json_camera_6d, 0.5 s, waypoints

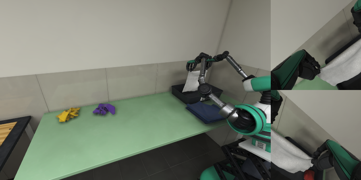R 767 -237 1373, -10 79 61, -42 -59 70, 0, tips 16 35 125, 22 49 125, 8 50 125, -13 47 122, -28 49 110. L 569 -207 1304, -7 79 61, 29 60 -74, 0, tips 15 -35 124, 22 -50 125, 2 -48 126, -13 -46 121, -28 -49 110. Base. Camera 774, 1 -89 -45
{"right": {"position": [0.767, -0.237, 1.373], "rotation": [-0.904, 0.186, -0.385, -0.417, -0.585, 0.695], "gripper": 0.000, "thumb": [0.016, 0.035, 0.125], "index": [0.022, 0.049, 0.125], "middle": [0.008, 0.050, 0.125], "ring": [-0.013, 0.047, 0.122], "little": [-0.028, 0.049, 0.110]}, "left": {"position": [0.569, -0.207, 1.304], "rotation": [0.955, -0.121, 0.272, 0.288, 0.605, -0.743], "gripper": 0.000, "thumb": [0.015, -0.035, 0.124], "index": [0.022, -0.050, 0.125], "middle": [0.002, -0.048, 0.126], "ring": [-0.013, -0.046, 0.121], "little": [-0.028, -0.049, 0.110]}, "base": [0.000, 0.000, 0.000]}

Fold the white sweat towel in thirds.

{"right": {"position": [0.765, -0.237, 1.370], "rotation": [-0.904, 0.189, -0.384, -0.417, -0.587, 0.694], "gripper": 0.000, "thumb": [0.020, 0.073, 0.106], "index": [0.019, 0.028, 0.114], "middle": [0.005, 0.040, 0.120], "ring": [-0.013, 0.047, 0.121], "little": [-0.028, 0.049, 0.110]}, "left": {"position": [0.567, -0.207, 1.301], "rotation": [0.955, -0.123, 0.271, 0.288, 0.606, -0.741], "gripper": 0.000, "thumb": [0.019, -0.073, 0.105], "index": [0.018, -0.028, 0.114], "middle": [0.005, -0.036, 0.119], "ring": [-0.013, -0.046, 0.121], "little": [-0.028, -0.049, 0.110]}, "base": [-0.020, 0.066, -0.003]}
